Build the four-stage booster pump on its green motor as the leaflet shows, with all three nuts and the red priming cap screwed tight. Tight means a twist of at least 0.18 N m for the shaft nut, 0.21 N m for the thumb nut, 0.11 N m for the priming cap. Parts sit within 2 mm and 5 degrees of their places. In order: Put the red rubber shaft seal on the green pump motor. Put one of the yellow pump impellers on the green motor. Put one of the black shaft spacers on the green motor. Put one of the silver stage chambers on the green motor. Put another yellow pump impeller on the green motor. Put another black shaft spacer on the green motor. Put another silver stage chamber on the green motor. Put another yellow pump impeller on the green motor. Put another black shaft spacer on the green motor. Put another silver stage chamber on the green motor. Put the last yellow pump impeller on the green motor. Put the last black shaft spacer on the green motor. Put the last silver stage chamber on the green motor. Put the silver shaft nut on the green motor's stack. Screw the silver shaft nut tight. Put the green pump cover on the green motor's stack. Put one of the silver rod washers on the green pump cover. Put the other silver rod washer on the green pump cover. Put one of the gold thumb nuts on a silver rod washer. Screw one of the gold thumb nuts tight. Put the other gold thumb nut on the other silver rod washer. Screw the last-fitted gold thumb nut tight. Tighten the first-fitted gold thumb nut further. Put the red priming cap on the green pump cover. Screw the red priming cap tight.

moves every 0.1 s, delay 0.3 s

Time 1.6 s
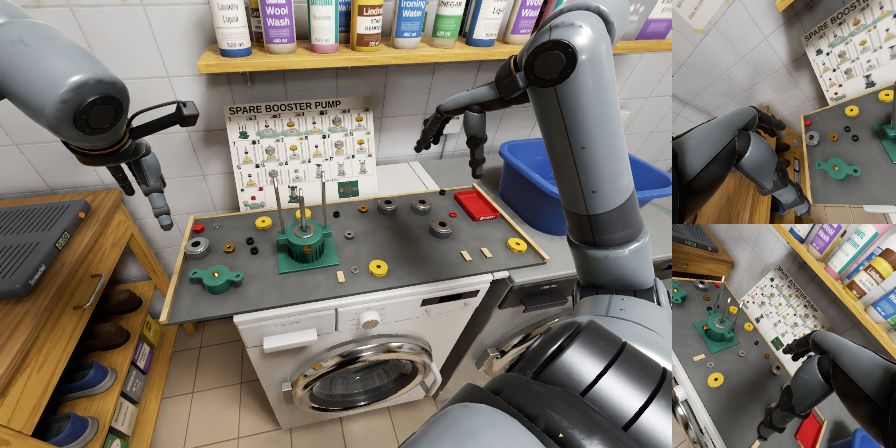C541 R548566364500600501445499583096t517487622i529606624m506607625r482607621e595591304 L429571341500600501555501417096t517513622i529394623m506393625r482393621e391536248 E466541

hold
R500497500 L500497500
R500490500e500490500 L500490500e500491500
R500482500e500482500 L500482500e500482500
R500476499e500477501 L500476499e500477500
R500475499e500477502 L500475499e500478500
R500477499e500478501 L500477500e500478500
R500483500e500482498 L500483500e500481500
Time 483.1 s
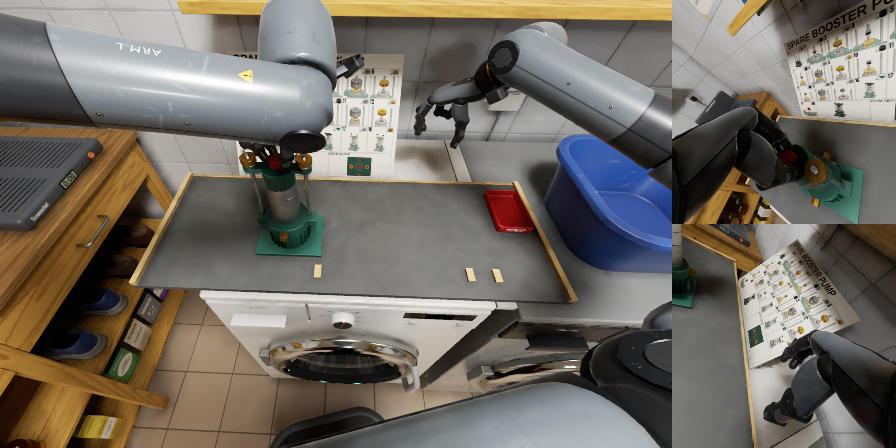C551 R556599389501600500427500568067t516505624i527588625m506589625r487541567e610560292 L474581347500600501573501431020t517474624i525436625m506436625r487460566e412521287 E488552

L500500501500509500500i499510497r500500497
L500500500500519499500i499509497r500500497
L500500500500533499500r500500497
L500499500500542499500e467505478
L500499499500544499500r500499498
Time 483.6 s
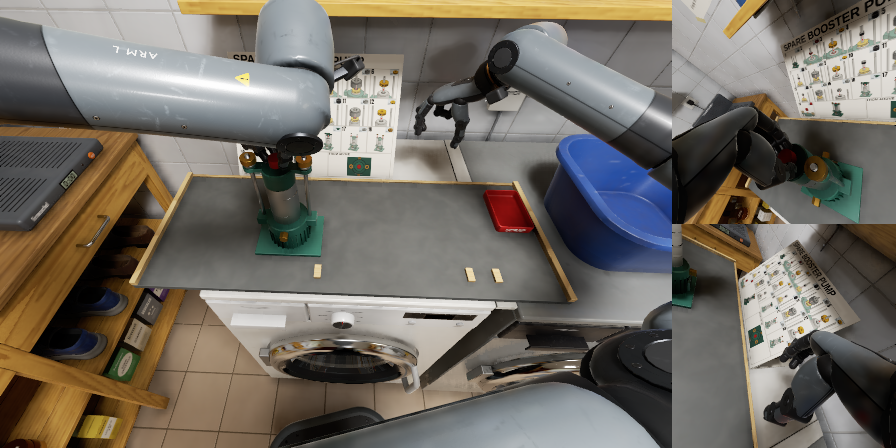C551 R556599389501600500427500568067t516505624i527588625m506589625r487541567e610560293 L474581347499600500568501427017t517471623i525437624m506437624r487460562e410521286 E488552

L500500499500544500500
L500500499500545500500
L499500499500545499500r500499499e480507480
L499500499500544499500
L499500499500544499500
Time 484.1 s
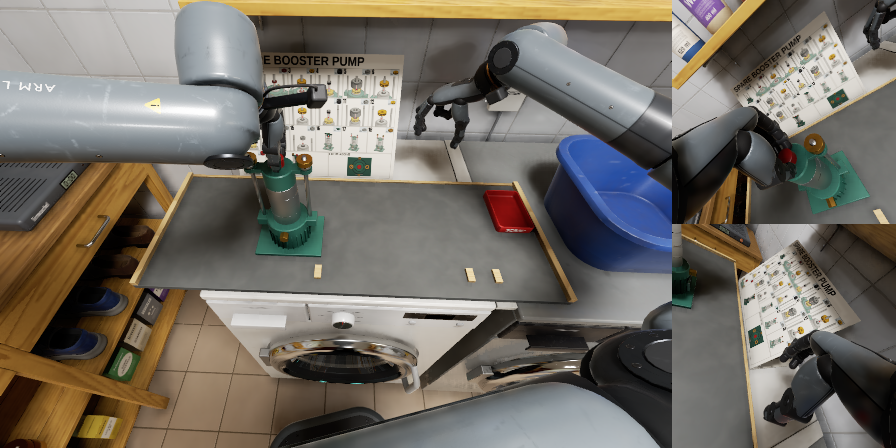C551 R556599389501600500427500568067t516505624i527588625m506589625r487541567e610560293 L474581347500600500502500400017t517471623i525437624m506437624r487459558e395525276 E488552

L499500500499545499500
L500500500500535499500
L500500499500517499500
hold
hold
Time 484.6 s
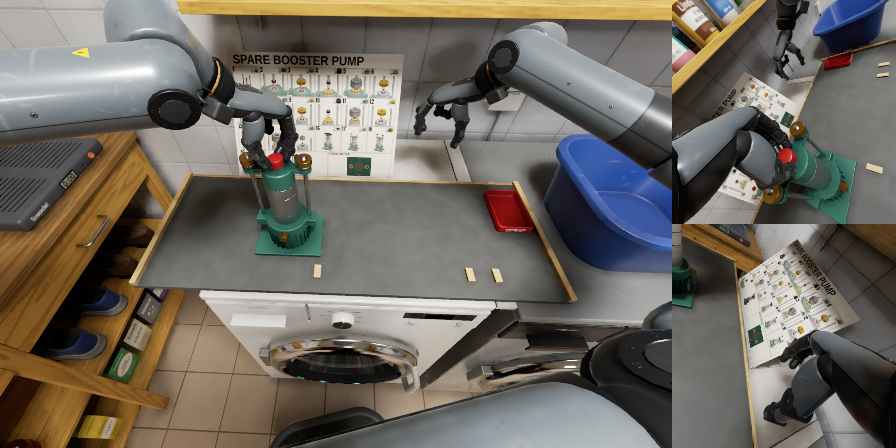C551 R556599389500600500427500568067t516505624i527588625m506589625r487541567e610560293 L473581347500600500427500432017t517470623i525436624m506437624r487458557e388529270 E488552

hold
hold
Lt501492498i500505499m500504499
Lt500501500i500501500m500501500
Li500499500m500499500
Lt500501500i500498500m500498500
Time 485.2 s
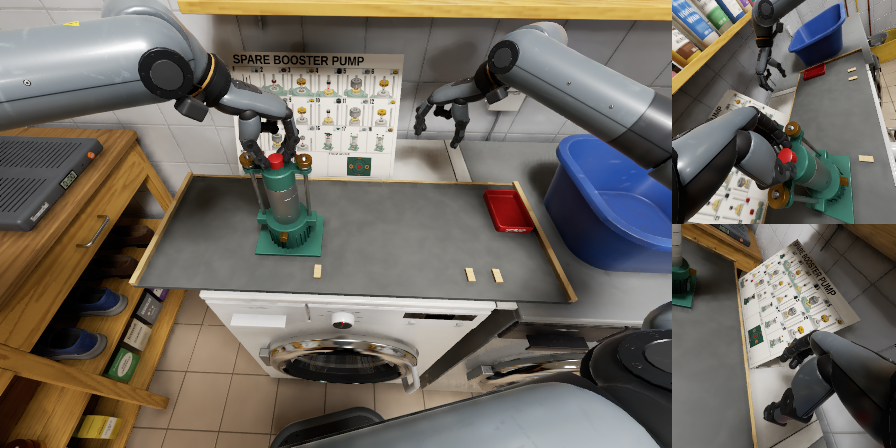C551 R556599389501600500427500568067t516505624i527588625m506589625r487541567e610560292 L473581347501600500418501443018t517471623i525436625m506437625r487458557e388531271 E488552

L500500499t500501500i500498500
Lt500502500i500497500m500497500
Lt500504500i500496500m500496499
Lt500503500i500497500
Lm500497500r500501503
Lt500501500i500499500r500501505
L499500500500490501500r500501505
L499500501500472501500r500501506
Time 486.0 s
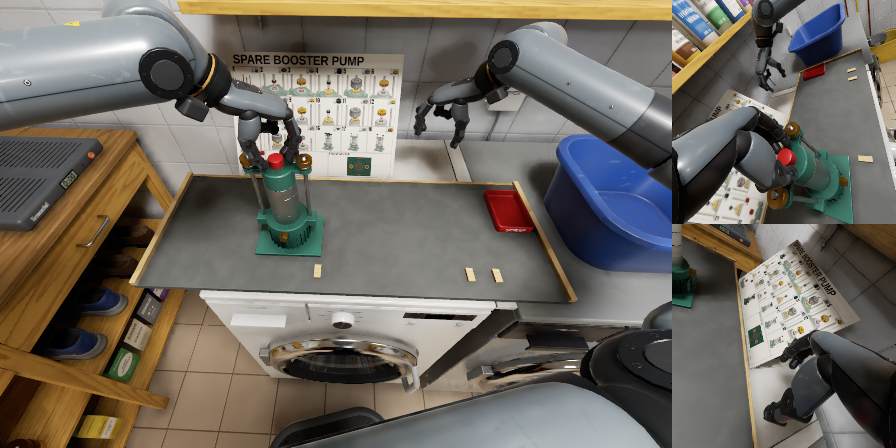C551 R556599389501600500427500568067t516505624i527588625m506589625r487541567e610560293 L473581347501600500418501443028t517476623i526430625m506431624r487458557e388531271 E488552

L501499500500460500500
L502499499500456500500r500500503e506487501
L501500500501454501500r500500502
L501500501501453501500
L501500501500452500500e525489521
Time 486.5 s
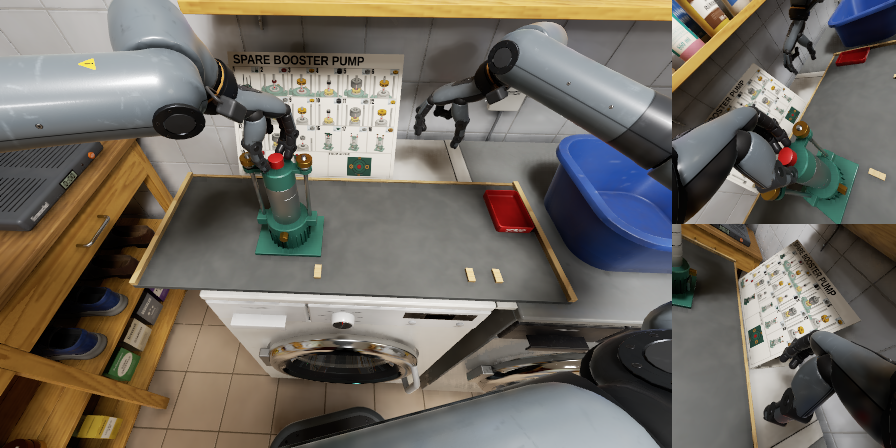C551 R556599389501600500427500568067t516505624i527588625m506589625r487541567e610560293 L473581347500600499449499414030t517476623i526430625m506430624r487460565e388528270 E488552

L501499501500452501500
L500499501501453502500
L501500501500453501500e538491524
L501500501500460501500
L500500500500478502500
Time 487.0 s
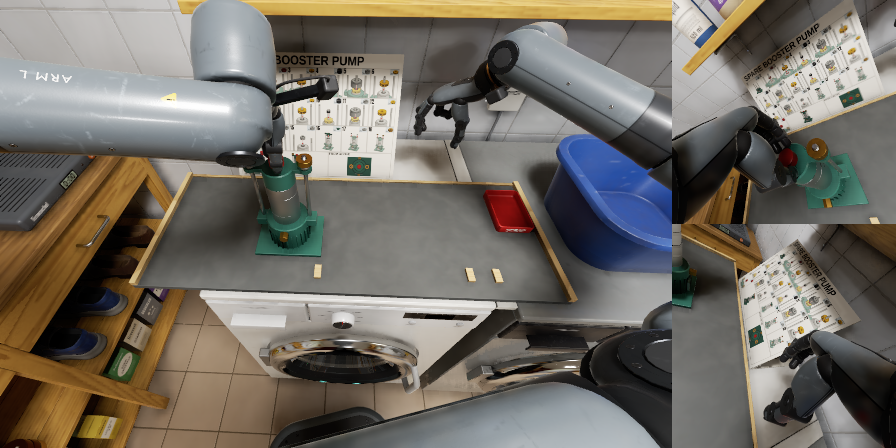C551 R556599389501600500427500568067t516505624i527588625m506589625r487541567e610560293 L473581347501600500535500406030t517476623i526430625m506430624r487460567e399522279 E488552

hold
hold
L499499499500500500500
hold
Lt500497500i500505500m500504500
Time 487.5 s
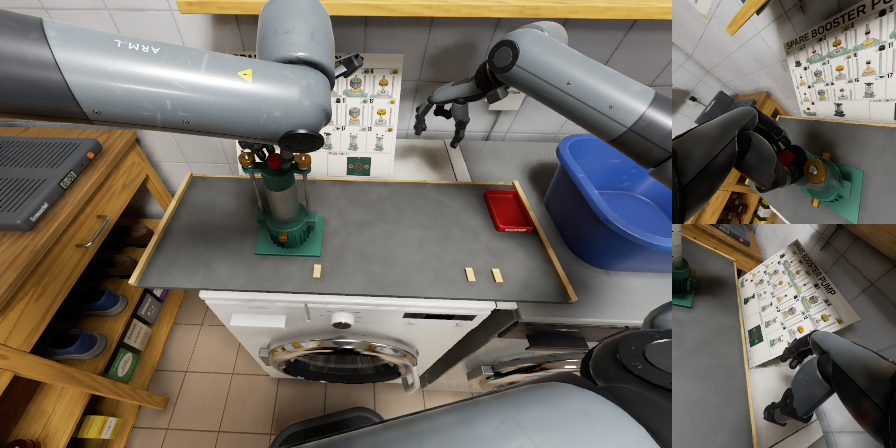C551 R556599389501600500427500568067t516505624i527588625m506589625r487541567e610559292 L473581348500600500573500431030t517476623i526430625m506430624r487460567e412519286 E488552

Lt500496500m500505500
Li499506500
Lt500501500i499506500m500505500
Li499506500m500505500
Li500501500m500505500
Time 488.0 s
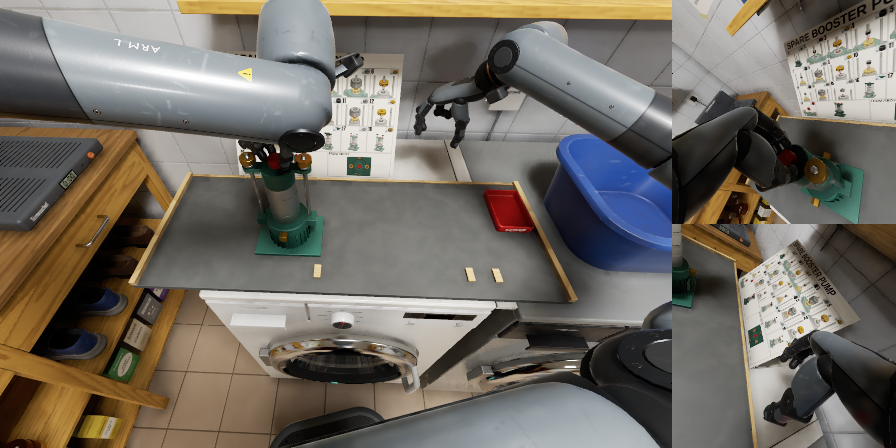C551 R556599389501600500427500568067t516505624i527588625m506589625r487541567e610559293 L473581347500600500573500431024t517474623i525434625m506434624r487460567e412519286 E488552

L500500500500503500500i500502499m500501500
L501500499500509500500t501493499i500505498m500502499r500500499
L501500499500521499500t501487498i499508498m500504498r500500497
L501500499499538499500t501487497m500505497
L500500499500550499500t501488497i499509498m500507497r500500497e462508475
